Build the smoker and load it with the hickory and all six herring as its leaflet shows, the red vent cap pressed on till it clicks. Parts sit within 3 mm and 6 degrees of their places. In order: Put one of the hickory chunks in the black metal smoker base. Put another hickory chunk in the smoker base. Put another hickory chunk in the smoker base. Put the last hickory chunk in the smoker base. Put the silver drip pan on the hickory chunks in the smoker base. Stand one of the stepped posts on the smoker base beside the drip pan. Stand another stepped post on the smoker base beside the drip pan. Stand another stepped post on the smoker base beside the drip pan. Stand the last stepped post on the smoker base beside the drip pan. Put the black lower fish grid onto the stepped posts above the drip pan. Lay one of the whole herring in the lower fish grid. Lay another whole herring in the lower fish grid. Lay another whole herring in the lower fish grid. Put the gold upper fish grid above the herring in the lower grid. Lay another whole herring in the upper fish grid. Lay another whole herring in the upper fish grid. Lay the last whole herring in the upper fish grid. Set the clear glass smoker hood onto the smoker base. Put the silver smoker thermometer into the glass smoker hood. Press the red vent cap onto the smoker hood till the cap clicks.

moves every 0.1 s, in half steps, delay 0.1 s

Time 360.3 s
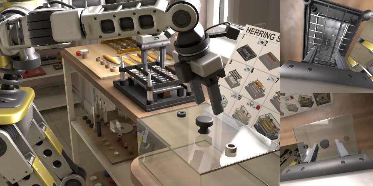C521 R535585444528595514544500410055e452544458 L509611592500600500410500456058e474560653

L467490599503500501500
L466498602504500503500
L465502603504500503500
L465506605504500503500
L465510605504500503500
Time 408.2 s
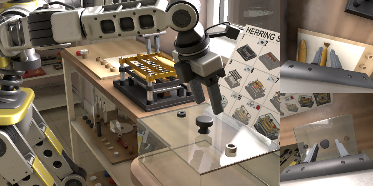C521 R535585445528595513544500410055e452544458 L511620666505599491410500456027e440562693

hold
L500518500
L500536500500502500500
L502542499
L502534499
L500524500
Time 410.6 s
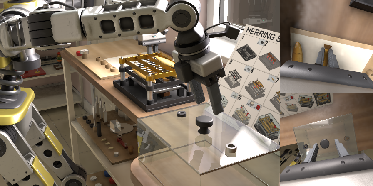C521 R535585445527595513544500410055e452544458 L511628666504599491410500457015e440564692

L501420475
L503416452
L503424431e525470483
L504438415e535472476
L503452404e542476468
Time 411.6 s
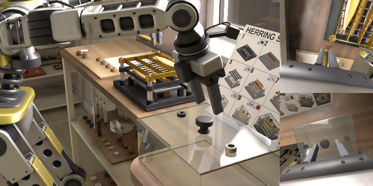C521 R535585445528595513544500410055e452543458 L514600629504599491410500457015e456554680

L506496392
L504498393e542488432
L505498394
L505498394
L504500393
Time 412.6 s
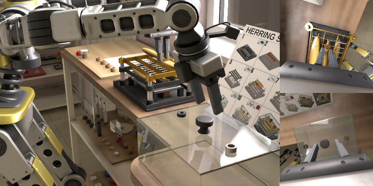C521 R535585445528595513544500410055e452543458 L518600575504600491410500456015e476551641

hold
hold
hold
hold
L500506500500498500500
L498516501
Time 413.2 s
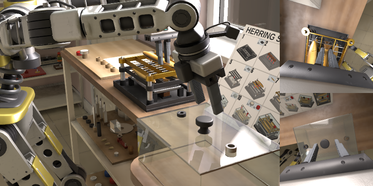C521 R535585445528595513544500410055e452543458 L518601572504599491410500456015e477552638

L499522503
L501520502
L500516500
L500512500
L500508500
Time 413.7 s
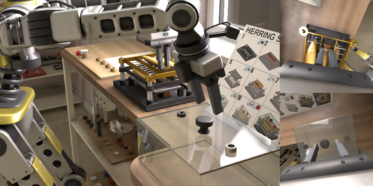C521 R535585445528595513544500410055e452543458 L518606573505599491411500455015e477554639

L500504500
hold
hold
L500500500500500500510
L500500500500500500506
hold
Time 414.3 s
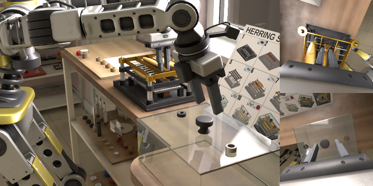C521 R535585445528595513544500410055e452543458 L518607573505599491411500455015e477555639

hold
L500490500
L500470500
L499454516
L500446545
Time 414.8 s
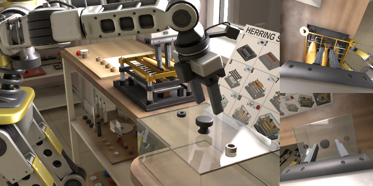C521 R535585445528595513544500410055e452543458 L518603573505599491410500455021e477553639

L501456573503500501506
L501474596
L499492606504500503500
L499500610504500504500
L499506610506500504500
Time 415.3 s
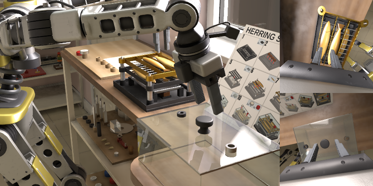C521 R535585445528595514544500410055e452543458 L517595595504600493411500455027e472549654

L501512609505500502500
L500516607505500502500
L499518608506500504500e463506559
L499518610506500504500e464502552
L501516609505500502500
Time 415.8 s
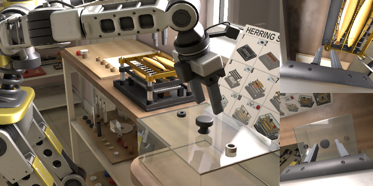C521 R535585445528595514544500410055e452543458 L516599625501600498410500455027e463551672

L500516607505500502500
L500518607505500502500
L500518607506500504500
L501518609
L500518607505500502500
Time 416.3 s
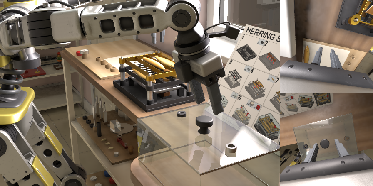C521 R535585445528595513544500410055e452544458 L516603654499600502410500456027e453554683

L500520607505500502500
L500520607506500504500
L500522607506500504500
L500524607505500502500
L500526607505500502500
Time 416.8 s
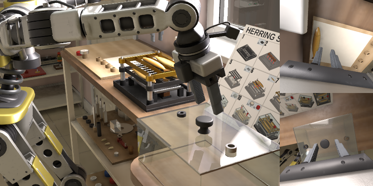C521 R535585445528595513544500410055e452544458 L515609683496600506410499456027e446556689

L500530603
L500534594504500500500
L501534573
L501534547
L501526524
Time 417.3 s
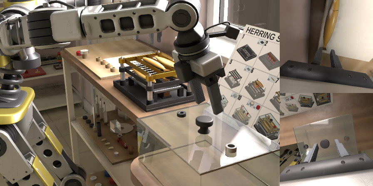C521 R535585445528595513544500410055e452544458 L515617707496599509410500456027e446560689

L500514509
L501502502
hold
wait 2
L502518499
L502536499501502502500
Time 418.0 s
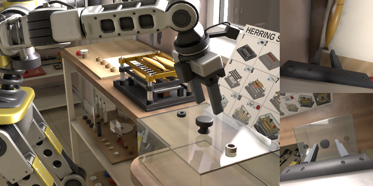C521 R535585445528595513544500410055e452544458 L515620709496599509410500456027e447561689

L500542500
L500536500500500500500e501508497
L499524498e502504499
L502512499e499502498
L500506500e500500500
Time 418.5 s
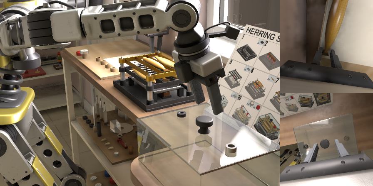C521 R535585445528595513544500410055e452544458 L515629709495599510410500456027e448564688

hold
L500500500
L500500500500500500496
hold
hold
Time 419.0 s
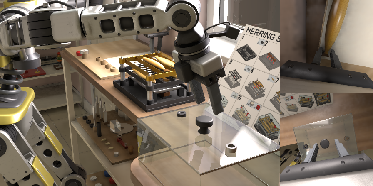C521 R535585445528595513544500410055e452544458 L515630708495599510410500456023e448564688

L500500500500500500496
hold
L500500500500500500496
hold
L500500500500500500496
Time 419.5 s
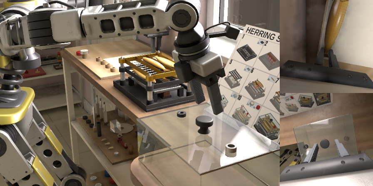C521 R535585445528595513544500410055e452544458 L515630708495599510410500456015e448564688

hold
L500500500500500500496
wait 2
L500480500
L499456494
L495432478
L489420456
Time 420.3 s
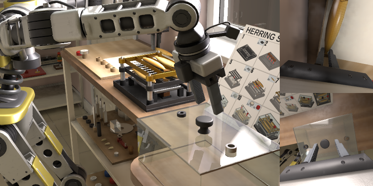C521 R535585445528595513544500410055e452544458 L515623707495599510410500457015e447562688

L484424432
L481436413
L477448402
L476458395
L475466394
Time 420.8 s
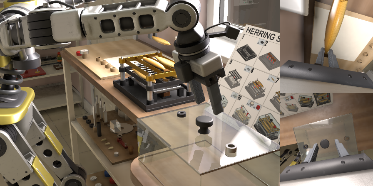C521 R535585445527595513544500410055e452544458 L510606687496599510410501457015e442556692

L476470391
L475474389
L475478389e524482481
L474480390
L475480389
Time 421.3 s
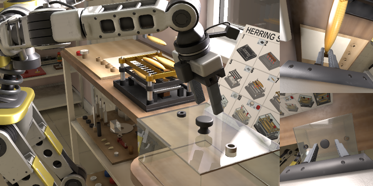C521 R535585445527595513544500410055e452544458 L505599658496599510410501456015e445552689

L475482389
L475484389
L475486389
L475488389
L475492389
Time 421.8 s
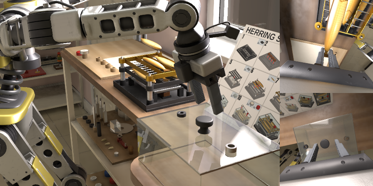C521 R535585445528595513544500410055e452544458 L499594628495599510410500456015e455549680

L475498392
L475510396e542492436
L478522408e536498439
L485534436e525506456
L494538465
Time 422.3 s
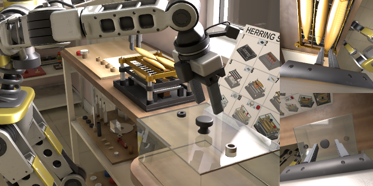C521 R535585445528595513544500410055e452543458 L493597601495599510410500456015e468547663

L498524487
hold
hold
hold
L501508502
L501516502500498500500
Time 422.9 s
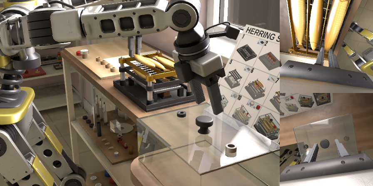C521 R535585445528595513544500410055e452544458 L493601598495599510410500456015e470549660

L500522500
L500520500
L500516500
L500512500
L500508500
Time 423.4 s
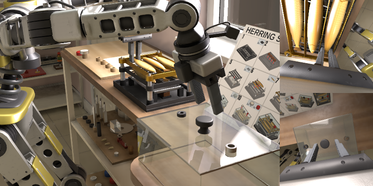C521 R535585445528595513544500410055e452544458 L493606598495599510410500456015e470551660

hold
hold
R497508508 L500502500500500500510
R494518514 L500498500500500500506
R495528512 L498480501
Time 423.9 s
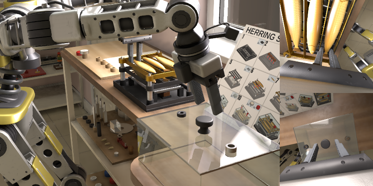C521 R535586446528595513544500410055e451544458 L493607598495599510410500456023e470551661

R498534505502500499500 L498460505
R500540500 L485450528
R500542500 L468450552497500499533
R498534501 L456466576
R498524501 L449486591
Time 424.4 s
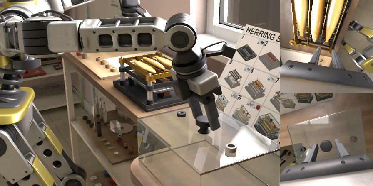C521 R535596447528595514544500410055e449547455 L488596606496600508410500456050e466547666

R500514500 L445502595498500501500
R500506500500500500460 L445508595497500499500
R500502500500500500460 L445514595497502499500
R500500500500500500460 L445518595e395518576
R502500499500500500490 L447520594498500501500
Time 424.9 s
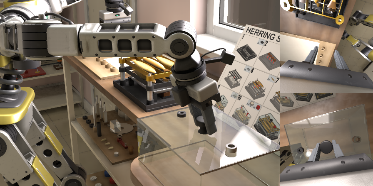C521 R534599447528595514544501410037e449549455 L473598631497600506410500456054e445551689

R502500499499500498490 L446520592497500499500
R502500499499500498490 L446522592497500499500
L446522592
L447520594498500501500
L447520594497500499500
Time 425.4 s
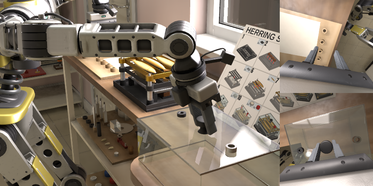C521 R534599447528595515544501410037e449549455 L458603655498600503410500456054e410558702

L447522594
L446524592499500498500e381524473
L448524591e392524467
L448524591497500499500e407518462
L450526588e426510464
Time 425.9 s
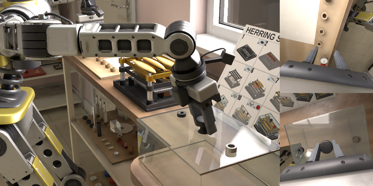C521 R534599447528595515544501410037e449549455 L443609680500600501410500456054e376565697

L455528579e439506468
L465526560e461504477
L478522540e479502486
L490512521
L496504506500500500500
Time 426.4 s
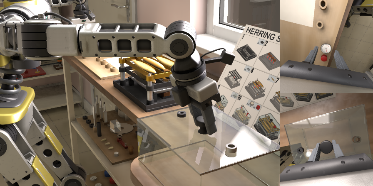C521 R534599447528595515544501410037e449549455 L433616696500600500410500456054e361567689

L500500500
hold
R502498499
R500480500
R500458504
R498426523499500498500
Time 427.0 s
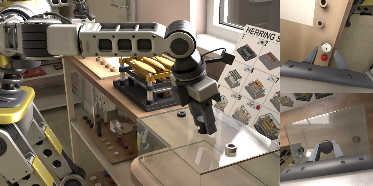C521 R534598446527595514544500410037e448548455 L433616696500600500410500456054e361567689

R493402548
R489408571
R488424587
R486442597e490474503
R485448604e494474505
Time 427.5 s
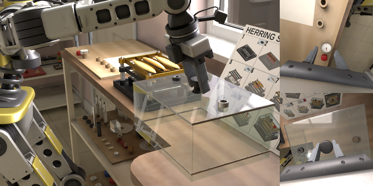C521 R532579462528595513543500410037e446542454 L433616696500600500410500456054e361567689

R482456607e499478507
R482460607e505478511
R484466606e510476515
R483468609e514474520
R483470609e519472524
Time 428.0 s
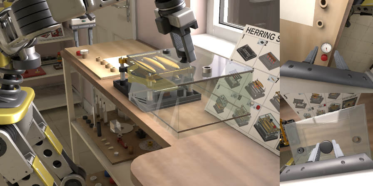C521 R527570490528595513543500410037e446536457 L433616696500600500410500456054e361567689

R483472609e523470529
R483472609e526468534
R482472607e526466538
R482472607e527466545
R484474606e530466550
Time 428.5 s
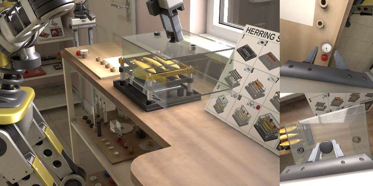C521 R523565519528595513543500410037e452528465 L433616696500600500410500456054e361567689

R482474607e530466554
R482474607e528464560
R482474607e527466567
R484474606e525468572
R484478606500498500500e524472575
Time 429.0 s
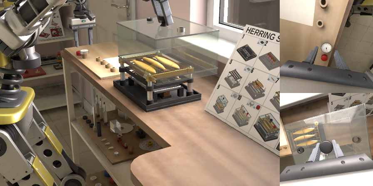C521 R518560548528595513544500410037e460519481 L433616696500600500410500456054e361567689

R482480607e522476579
R483486609e519480582
R482492607e516486584
R483504600e515492580
R486516588e513498570
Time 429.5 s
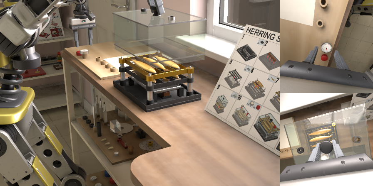C521 R513559577527595513544500410037e465513503 L433616696500600500410500456054e361567689

R491524558e510504546
R495526530e507508523
R497516508e504504507
hold
hold
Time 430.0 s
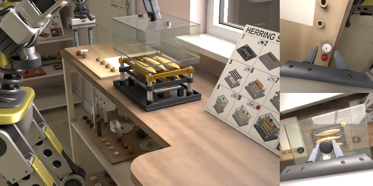C521 R511566589528595514544500410037e468515514 L433616696500600500410500456054e361567689

hold
hold
hold
R496490497
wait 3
R499506498
